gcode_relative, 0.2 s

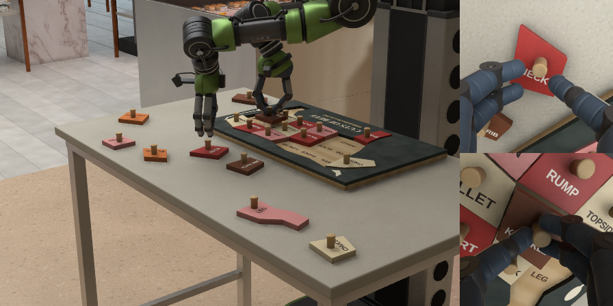R 265 -154 917, 7 -6 -100, 66 -74 9, 3, tips 0 -10 145, 12 11 147, -12 9 146. L 483 -120 914, 7 6 -100, -76 -65 -9, 21, tips 0 19 145, 12 -18 147, -12 -18 147. Base. Camera 1424 1324 1475, -54 -77 -34, -82 58 -2

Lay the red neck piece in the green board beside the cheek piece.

T1 G91 G1 X0.4 Y-0.3 Z-1.5 A0.0 B0.0 C0.0 S0.0
T2 G91 G1 X-0.3 Y-1.4 Z-7.7
